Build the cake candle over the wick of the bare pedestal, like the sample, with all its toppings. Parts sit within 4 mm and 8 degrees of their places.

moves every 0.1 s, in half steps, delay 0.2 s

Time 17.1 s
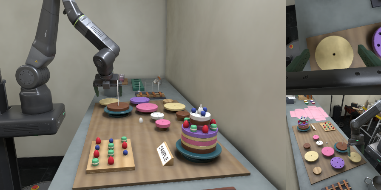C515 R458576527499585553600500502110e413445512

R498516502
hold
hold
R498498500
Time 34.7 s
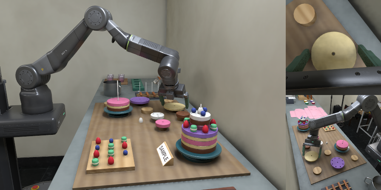C515 R541580506521585548591500459110e454479502

hold
hold
hold
hold
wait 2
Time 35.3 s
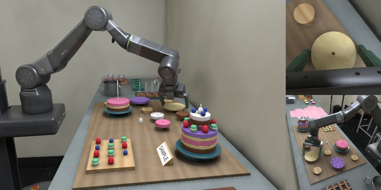C515 R541580506521585548591500459103e454479502

hold
hold
R498498502500500500490
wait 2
R498470502
R498438502
R494410501
R486400499
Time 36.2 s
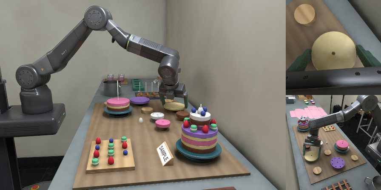C515 R542576506521585548591500459103e451476502

R470396496
R450404494
R429422490
R413440487
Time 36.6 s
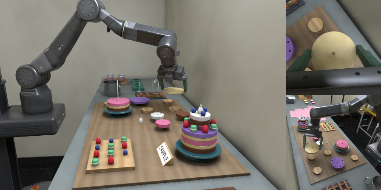C515 R537554505521585548591500459103e441464503

R401456484
R395468483
R393476483
R393478483
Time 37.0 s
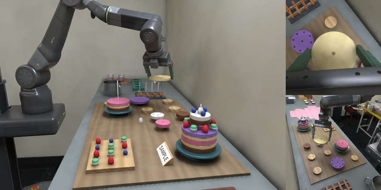C515 R517542502522585548591500459103e423451503

R393480485
R393482483
R393490483
R399500484
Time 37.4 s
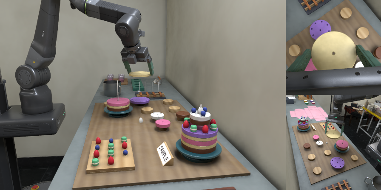C515 R491537497522585548591500459103e404442504

R425516487
R456526493
R482522498
hold
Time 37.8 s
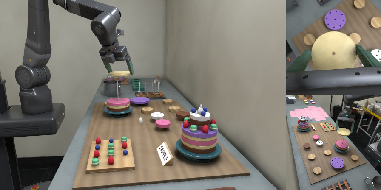C515 R475539495522585548591500459103e394439505

R498500500
hold
hold
hold
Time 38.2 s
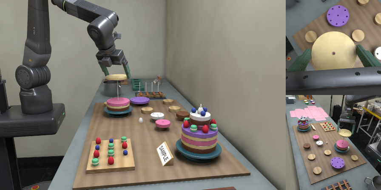C515 R474541494521585548591500459103e394439505

R500512502
R498524502
R498532502
R498538500
R498554500
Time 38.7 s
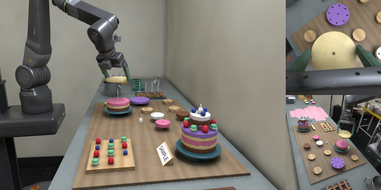C515 R474546494521585548591500459103e397440504

R500566500
R500566502
R498560502
R498546500
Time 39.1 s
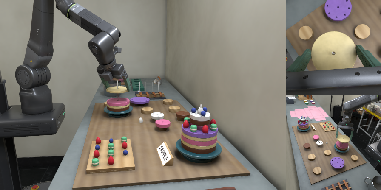C515 R474560494521585549591501459103e406443501

R498532502
R498514502
hold
hold
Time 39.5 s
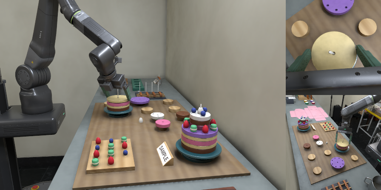C515 R474567494521585548591500459103e411446499

hold
R498500502500500498510
hold
hold
hold
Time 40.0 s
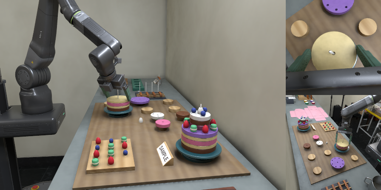C515 R474567494522585549591500459109e411446499

hold
hold
R500474502
R503448507
R513434525
